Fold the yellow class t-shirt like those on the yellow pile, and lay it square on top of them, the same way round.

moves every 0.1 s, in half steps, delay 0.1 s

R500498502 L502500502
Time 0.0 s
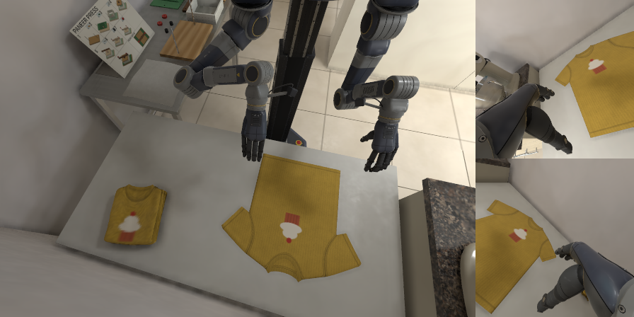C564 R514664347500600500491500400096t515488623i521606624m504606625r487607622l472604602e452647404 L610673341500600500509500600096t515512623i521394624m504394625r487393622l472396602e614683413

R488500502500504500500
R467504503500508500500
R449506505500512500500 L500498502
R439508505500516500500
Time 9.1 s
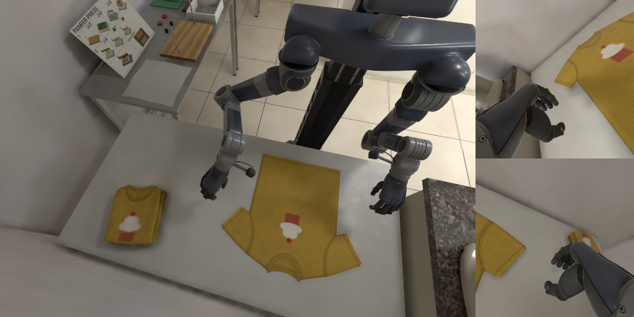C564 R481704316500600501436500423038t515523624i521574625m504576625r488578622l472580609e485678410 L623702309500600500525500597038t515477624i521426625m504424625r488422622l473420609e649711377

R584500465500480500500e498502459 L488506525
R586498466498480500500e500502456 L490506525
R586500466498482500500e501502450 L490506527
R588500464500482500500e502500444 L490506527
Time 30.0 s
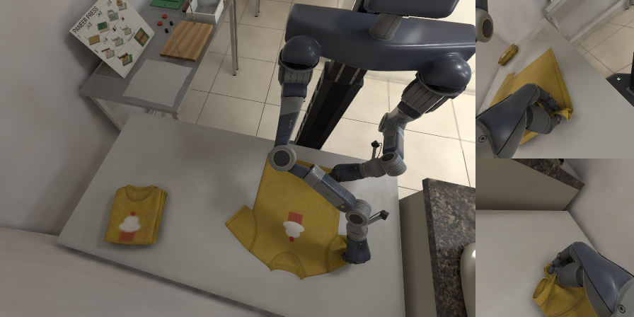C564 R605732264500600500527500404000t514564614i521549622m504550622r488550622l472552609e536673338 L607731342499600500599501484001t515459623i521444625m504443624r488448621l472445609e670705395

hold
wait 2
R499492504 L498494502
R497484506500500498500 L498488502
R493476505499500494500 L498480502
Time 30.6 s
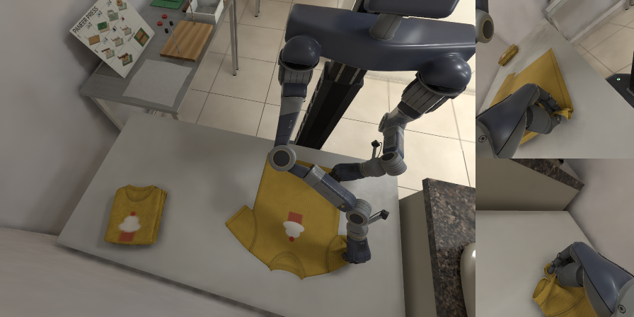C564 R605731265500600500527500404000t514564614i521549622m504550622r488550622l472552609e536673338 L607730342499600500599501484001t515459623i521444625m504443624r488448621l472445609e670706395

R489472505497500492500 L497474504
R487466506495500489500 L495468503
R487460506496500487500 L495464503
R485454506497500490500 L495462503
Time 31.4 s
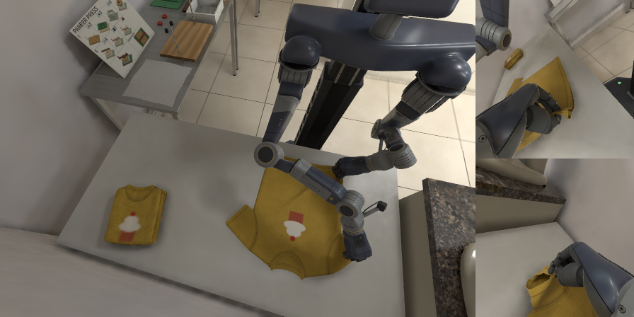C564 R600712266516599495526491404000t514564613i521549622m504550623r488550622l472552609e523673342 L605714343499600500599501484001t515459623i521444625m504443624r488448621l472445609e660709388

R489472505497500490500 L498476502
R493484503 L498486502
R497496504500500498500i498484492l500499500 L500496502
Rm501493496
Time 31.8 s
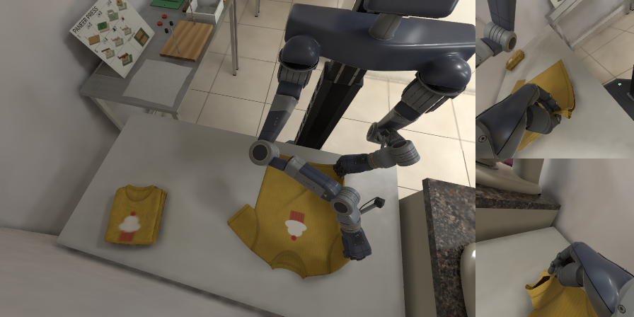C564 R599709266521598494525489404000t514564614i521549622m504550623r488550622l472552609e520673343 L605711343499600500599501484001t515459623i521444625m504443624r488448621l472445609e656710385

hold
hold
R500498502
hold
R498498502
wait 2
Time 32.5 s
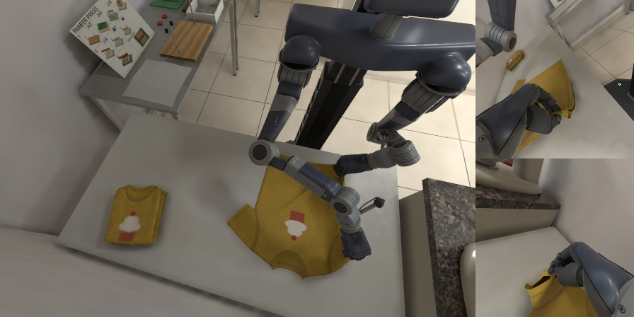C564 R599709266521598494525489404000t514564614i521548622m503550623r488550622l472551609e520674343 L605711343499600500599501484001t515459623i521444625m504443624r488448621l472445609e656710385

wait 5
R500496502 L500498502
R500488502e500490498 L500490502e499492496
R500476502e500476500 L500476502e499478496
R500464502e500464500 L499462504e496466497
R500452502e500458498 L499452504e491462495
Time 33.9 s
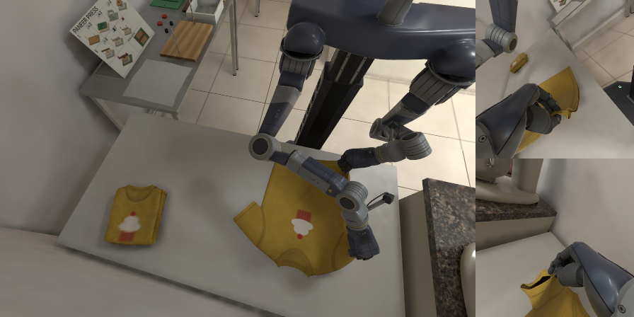C564 R599696266521598494525489404000t514564614i521548622m503550623r488550622l472551609e520662343 L605698343499600500599501484001t515459623i521444625m504443624r488448621l472445609e654699384

R500460502e500462500 L502460502e498462498
R500460502e500462500 L499462504e498462500
R500462502e500462500 L500462502e498462500
R500462502e500462500 L500462502e498462498
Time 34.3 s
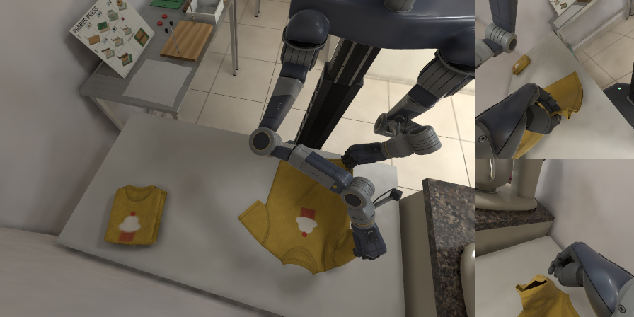C564 R599687266521598494525489404000t514564614i521548622m503550623r488550622l472551609e520653343 L605689343499600500599501484001t515459623i521444625m504443624r488448621l472445609e655691384

R500462502e500462500 L500462502e498462498
R500462502r500501500l500501500e500462500 L500462502e498462500
R500466502t504508496i498489494m501496498e500464502 L500468502e505460505
R499480504t503501501i500493496m501498499e502472502 L500480502e513466508
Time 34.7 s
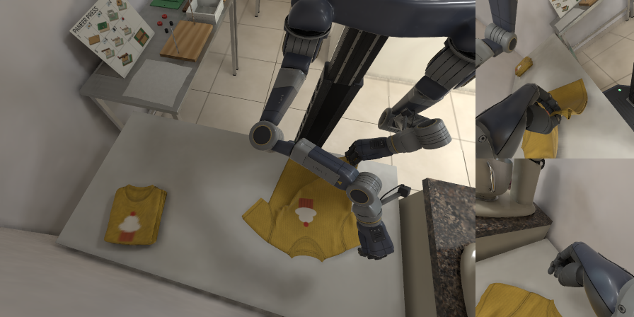C564 R599679266521598494525489404000t514564614i521548622m503550623r488550622l472552609e520644343 L605681343499600500599501484001t515459623i521444625m504443624r488448621l472445609e655682384

Rt502494505i502497498m501500500
Rt501486508i502501499m500502500
R500498502t498479510i500506501m499504501
hold
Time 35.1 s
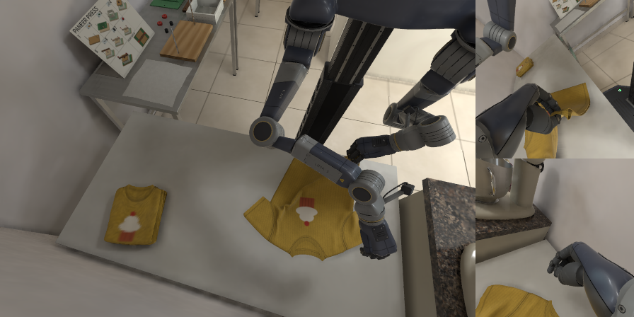C564 R599677267521598494525489404000t515563616i523550622m504551623r488551622l472552609e520641343 L605679343499600500599501484001t515459623i521444625m504443624r488448621l472445609e657678385

Rt498481508i501504501
hold
Rt498481507i501504501
Rm500503501
R506504503500498500500t497480506i501504501m499504501r500501500l500502500 L501502504t501491497i500506498m500502499
R515516508500496502500t496471508i502512503m500511502r499509501l499508501 L505512509i500507498
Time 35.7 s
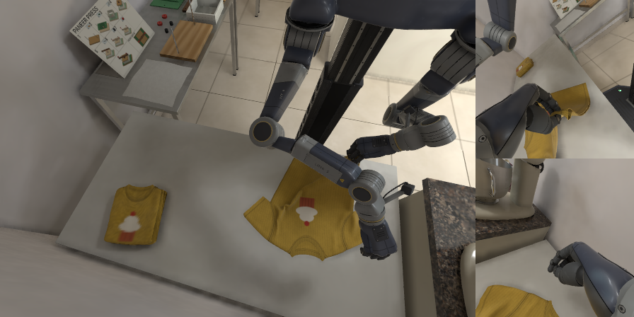C564 R599676266521598494525489404000t514560618i524552622m503552623r488551622l472552609e520641343 L605679343499600500599501484001t515459623i521444625m504443624r488448621l472445609e657678386

R524528516501494506500t497465508i504522504m499519502r499521501l499518501 L508522515
R530534518501492508500t497463506i504525502m500518501r500524500l500520500 L512528518t501491497
R534538519499490508500t499476501i501515500m501515500r501515499 L514532518m500503499l500501500
R533544521499490508500t501487499i499506500r501507499l501510499 L514534518
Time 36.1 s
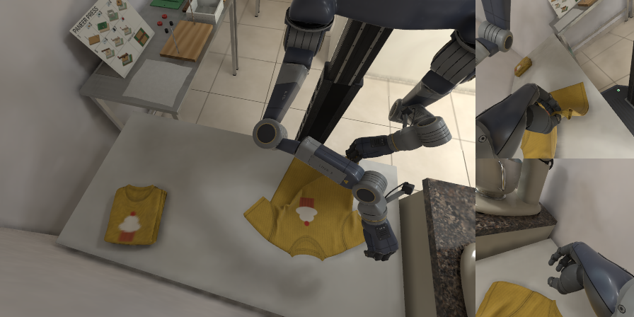C564 R604683269517599496531491405034t511524625i527575625m502570625r487574623l471572610e524643343 L607684345499600500599501484000t515458623i522444625m504443624r488448621l472446609e667675392

R533548521501490508500t502495499i498501500 L511536520i499508497r500501500
R531550521501488508500i497500500 L513538520
R531552521501488508500i497499500e525504495 L513538520
R531554523501488508500t501500500i497499500 L513536520
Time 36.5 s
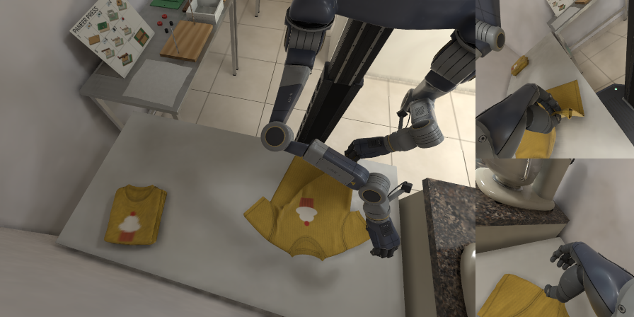C564 R611693273511599497539493408046t513516624i525578625m503577625r488577622l472579609e529645343 L610691349499600500599501483000t515458623i522444625m504443624r488448621l472446609e675670398

R531554521501488508500 L513534520
R527556520501490508500t501501500 L511534520
R523556520501492506500 L510530518
R522556517501494504500t501501500i499500500 L508526515
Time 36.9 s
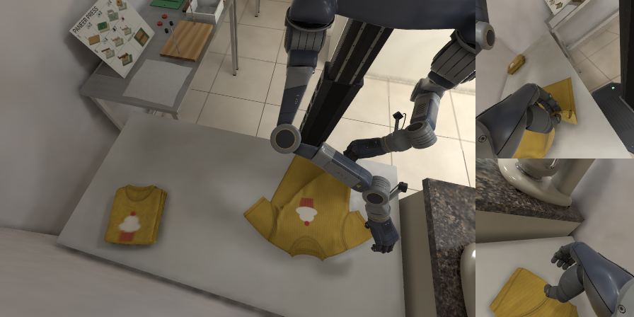C564 R617706277505600499547497412046t513516624i522577625m503577625r488577622l472579609e536647342 L613700353499600500599501484000t515458623i522444625m504443624r488449621l472446609e682664405

R520554517501494504500t501501500m501499500e530504500 L506520513
R516550516503494505500e531502498 L503510507
R514546514503494505500
R512542512501494504500
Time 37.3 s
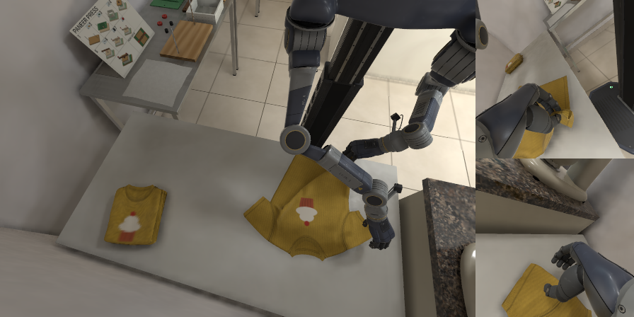C564 R622718281501600502551501414045t514517624i521577625m504576625r488577622l472579609e543648343 L614704355499600500599501484000t515458623i522444625m504443624r488449621l472446609e685661408

R509530509
R503514507
R500502502500500500500
hold
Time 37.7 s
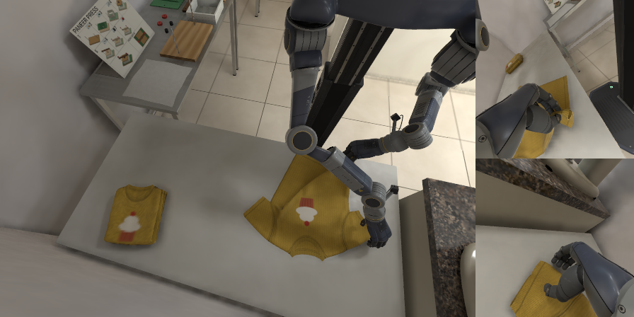C564 R624725282498600503554503416044t514517624i521577625m504576625r488577622l472579609e547650343 L614704355499600500599501484000t515458623i522444625m504443624r488449621l472446609e685661408

hold
R500510502
R497520504498500500500
R497522504
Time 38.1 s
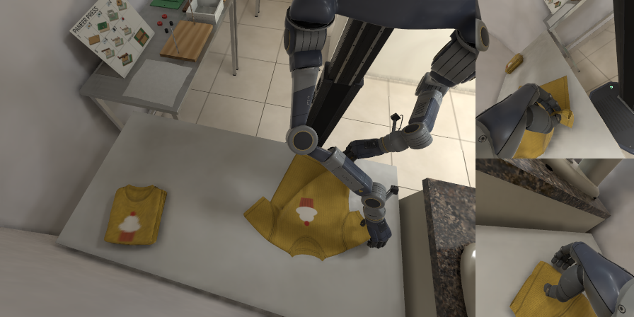C564 R624727282498600503554503416044t514517624i521577625m504576625r488577622l472579609e548650344 L614704355499600500599501484000t515458623i522444625m504443624r488449621l472446609e685661408

R498518502
R500512502
R500510502
hold
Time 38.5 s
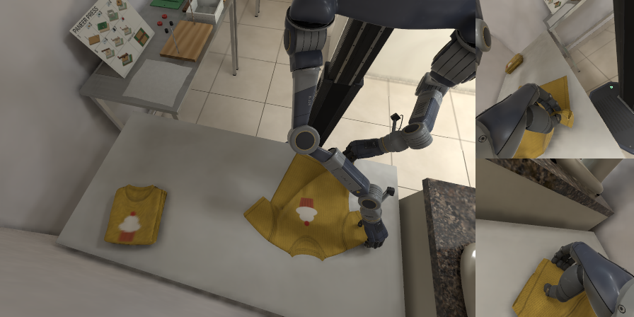C564 R624731282498600502554503416044t514517624i521577625m504576625r488577622l472579609e549651345 L614704355499600500599501484000t515458623i522444625m504443624r488449621l472446609e685661408

Rt501503500i500497500m500498500r500497500l501497500
Rt501504500i500499501m500500501r500495500l501495500
R497500504500500498500t501508499i500497500m500499500r500495500l500495500
Rt501512498i499495499m500497500r500496500l500496500
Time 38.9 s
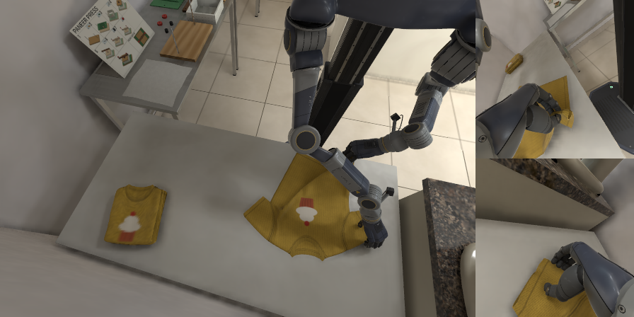C564 R624731282498600502554503416041t515519624i521575625m504575625r488575622l473576609e550651345 L614704355499600500599501484000t515458623i522444625m504443624r488449621l472446609e685661408

R498502502498500500500i500494499r500497500l500497500
Rt500507499i500495500m500496500r500497500l500497500
R499500504t500505499i500496500m500497500r500497500l500497500
Ri500497500m500497500r500497500l500497500
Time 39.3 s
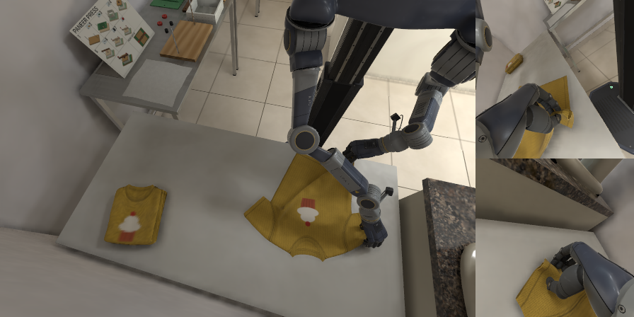C564 R624731282499600501554501416025t516530622i521570625m504571624r488570622l472572609e549652345 L614704355499600500599501484000t515458623i522444625m504443624r488449621l472446609e685661408

Rt500504500i500497500m500497500r500497500l500497500
Rt500503500i500497500m500497500r500497500l500497500
Rt500503500r500497500l500497500
R498500502498500498500t500503499i500497499m500497500r500497500l500497500
Rt500503499r500497500l500497500
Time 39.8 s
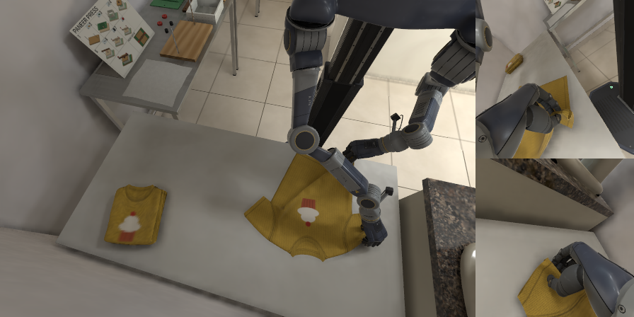C564 R624731282499600501554501416016t516535622i521565625m504566624r488565622l472567609e549652345 L614704355499600500599501484000t515458623i522444625m504443624r488449621l472446609e685661408

Ri500498500
Rt500502500m500499500
R500498502i500499500r500499500l500499500
R499496504498500500500t500502500i500498499m500498500r500498500l500499500
Rt500502500i500498500l500499500
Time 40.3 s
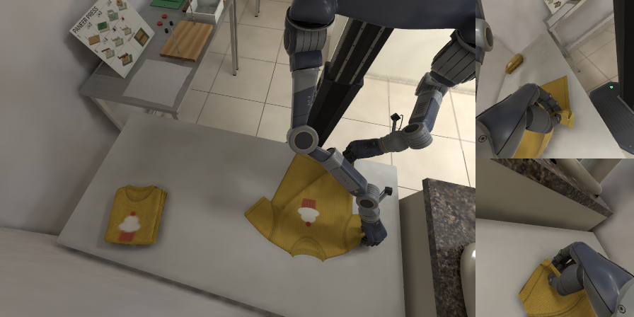C564 R624731282500600500554500416010t516538622i521562624m504564624r488562622l472564609e549652345 L614704355499600500599501484000t515458623i522444625m504443624r488449621l472446609e685661408

R498496502l500499500
Rt500502500i500498500m500499500r500499500l500498500
Rt500502500m500498501r500498500
R500496502i500498500l500498500
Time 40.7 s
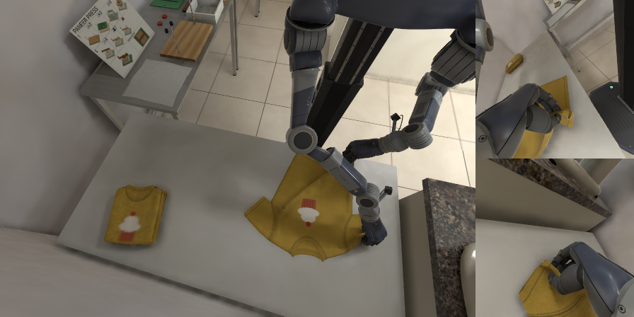C564 R624731282500600500554500416006t516540622i521560624m504562624r488560622l472562609e548652345 L614704355499600500599501484000t515458623i522444625m504443624r488449621l472446609e685661408

Rt500502500i500498500m500498500r500498500
Rt500503499i500497499m500498499r500498500l500498500
Rm500498499r500498500l500498500
Rt500503499
Ri500498500
hold
Rt501504499i500497500m500499500
R500496502t501506498i500496499m500498500r500499500l501499500
R500492502
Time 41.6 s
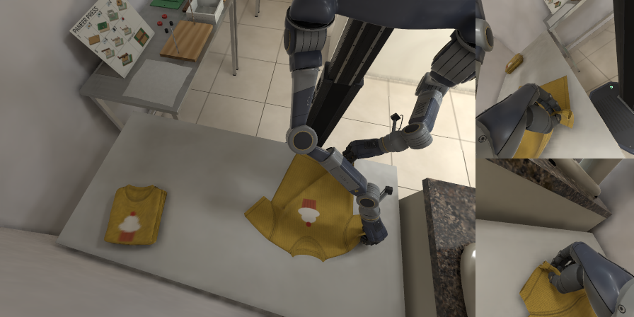C564 R624731282500600500554500416002t516542622i521558624m504559624r488557622l472558609e548652345 L614704355499600500599501484000t515458623i522444625m504443624r488449621l472446609e685661408

R498488502t501506498i499495499m500497500r500499500
R498484502l500499500 L499498504
R494472499501502496500t501507498r500499500 L501488506500502502500
R490458497499504494500i500495498m500497499r500498500l500498500e471492494 L501476508501502504500t501490496
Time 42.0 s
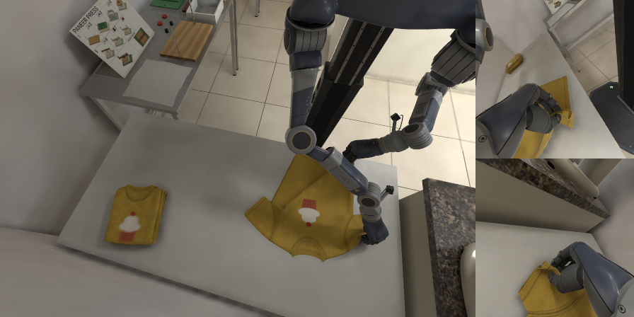C564 R624728282500600500554500416001t516542622i521558625m504557625r488556622l473557609e547652345 L614704355499600500599501484000t515458623i522444625m504443624r488449621l472446609e685661408

R486448496497506492500t501508497 L503468508501500504500
R484442496497506492500i500494498 L503464508501500506500
R482438495499506490500t501508497 L503462507501498506500
R481434493499506490500 L506460503503498507500
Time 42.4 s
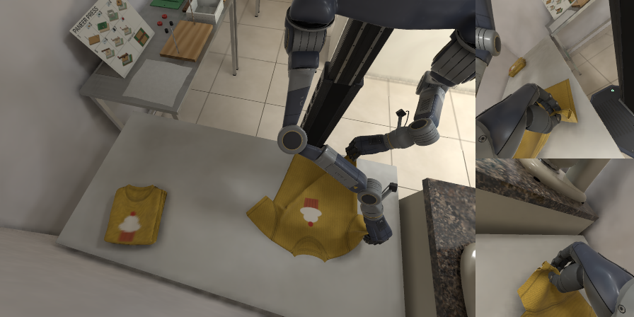C564 R622718281506600498550495414000t516542622i521558625m504557625r488554622l473555609e539651345 L615697356495600501598505483000t515458623i522444625m504443624r488449621l472446609e686660410

R479430491497506490500e464490501 L504458501503498508500
R479428491498508488500e462490501 L504456501503498508500
R477428493498508486500e463492503 L504456501503496508500
R475426492498508484500e465494507 L504454501503496508500
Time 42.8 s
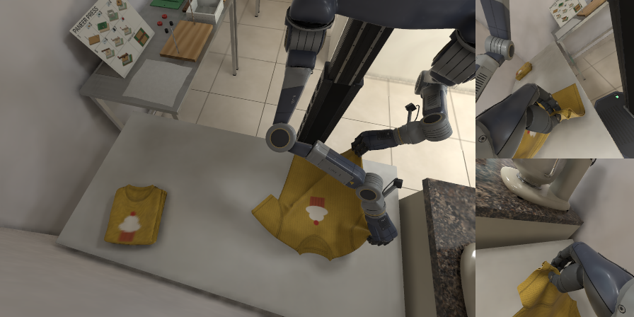C564 R618702279515599496545490411000t516542622i521558625m504557625r488554622l473555609e531650345 L616688356489599503598512485000t515458623i522444625m504443624r488449621l472446609e684660411

R473426492500510484500e467494507 L504452499503498508500
R473428492500510484500e469494508 L505454497503498508500
R471428492500508484500e471492506 L505456495503496508500
R471430492498508484500e471492506 L505456495505496507500e484522473
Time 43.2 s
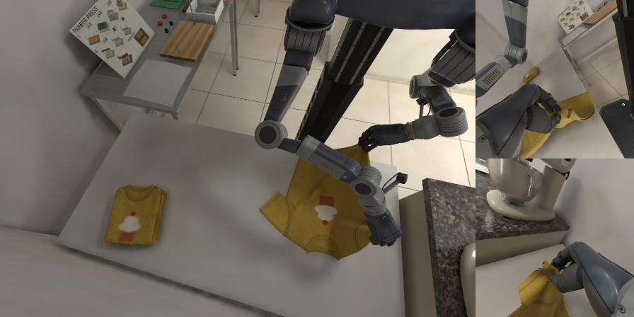C564 R612686276527596494537484408000t516542622i521557625m504557625r488554622l473555609e523648347 L617678356481598504597519487000t515458623i522444625m504443624r488449621l472446609e680663410

R473432492498508484500 L505458495503498507500e495520463
R473436492500508486500 L503460492503498507500e501518462
R475440494500508488500 L503462490503498508500e501516462
R475444494500508488500 L503464490503498507500e501514462
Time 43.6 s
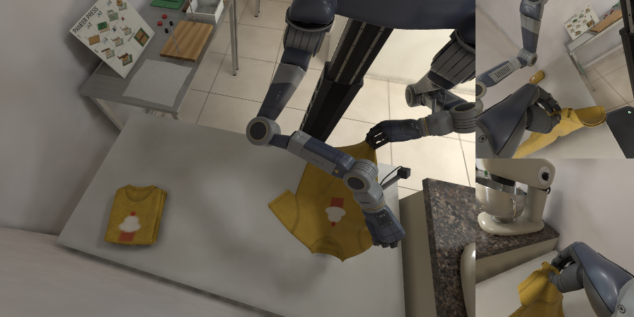C564 R606671274538592491528479406000t516542622i521557625m504557625r488554622l473555609e517647349 L618668354476597507596525490000t515458623i522444625m504443624r488449621l472446609e678667403

R477450495500506488500 L503468490503498505500t501491497e508512461
R480458497499504490500 L501474492501498504500e513506467
R488476498499504494500 L501484496499498504500e508502483
Lm500503499
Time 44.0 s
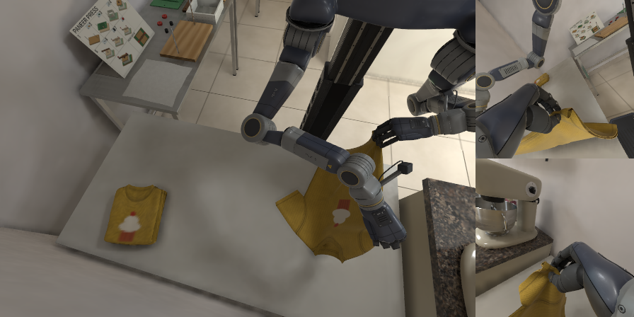C564 R602660272545589489522477405000t516542622i521557625m504557625r488554622l473555609e514645350 L618661351471595508595530492000t515458623i522444625m504443624r488449621l472446609e679669395

R499498504 L500500502500500500500
hold
hold
hold
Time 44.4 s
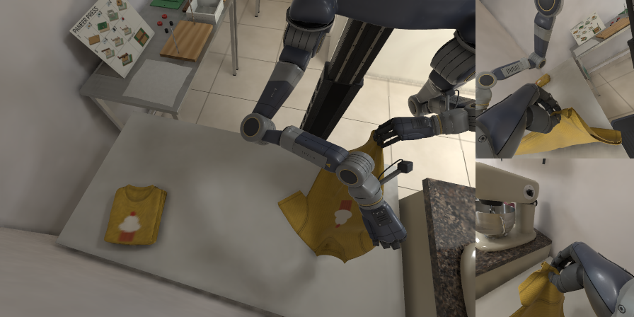C564 R601659272546588488521476405000t516542622i521557625m504557625r488554622l473555609e513645350 L618660351470595508595530493000t515458623i522444625m504444625r488449621l472446609e680669395

R500500502
hold
R500500502
hold
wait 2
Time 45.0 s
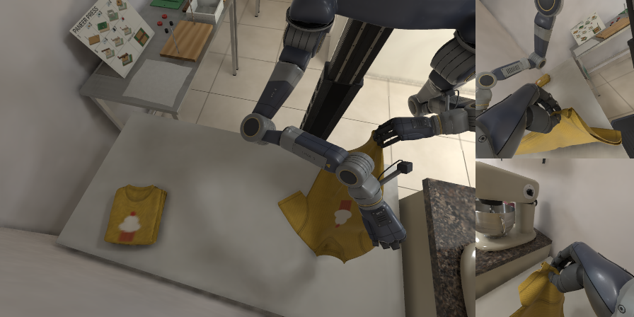C564 R601659272546588488521476405000t516542622i521557625m504557625r488554622l473555609e513645350 L618660351470595508595530493000t515458623i522444625m504444625r488449621l472446609e680669395

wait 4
R492482501499500496500 L502482498501498504500e512498486
R486464500499502492500 L505464493503496508500e528494472
R482454497499504490500 L506456489505496511500e539486465
R480450495500504488500 L506452487506496513500e548480464
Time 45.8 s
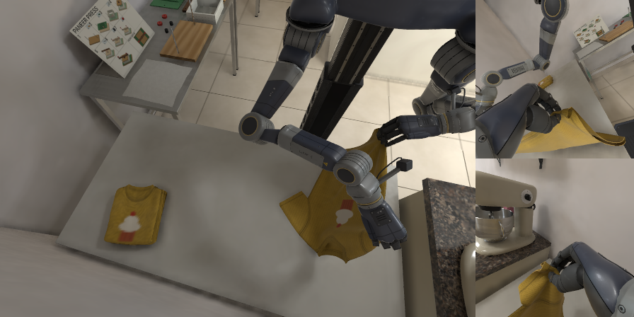C564 R599653271550586487518475405000t516542622i521557625m504557625r488554622l473555609e512644350 L619654349465593509593535496000t515458623i522444625m504444625r488449621l472446609e685668390

R479444495500504486500 L508446487506496515500e544480464
R476440497500504486500 L508442485506496517500e536482463
R476438497498504484500 L506438485508496517500e533480464
R475436494498504484500 L506436485508496517500
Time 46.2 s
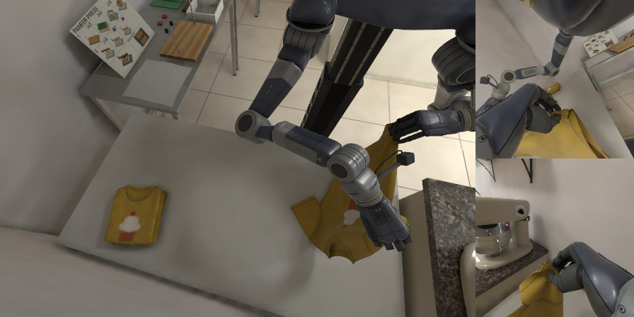C564 R595642270558580486513473404000t516542622i521557625m504557625r488554622l473555609e509643350 L620643346455589512589545500000t515458623i522444625m504444625r488449621l472446609e692664384

R475436494498504484500 L504434486508494517500
R477436495500504484500 L504434484508494517500
R476434497500504484500 L504436484509496520500
R477436495500504484500 L504436484509496520500
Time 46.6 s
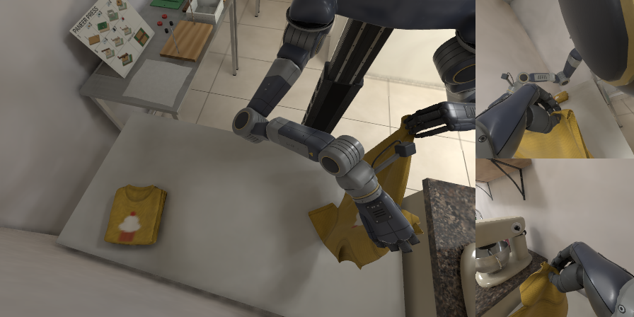C564 R590627268567572483506472404000t516542622i521557625m504557625r488554622l473555609e507640350 L621628342444581515583556506000t515458623i522444625m504444625r488449621l472446609e700659376

R477438495500504484500e491480495 L504438486510496518500
R476440497500504484500e491480495 L504440488508496517500
R478444497500504486500e495486495 L501444490508496515500
R482448497500504486500e497486493 L501448490508496515500
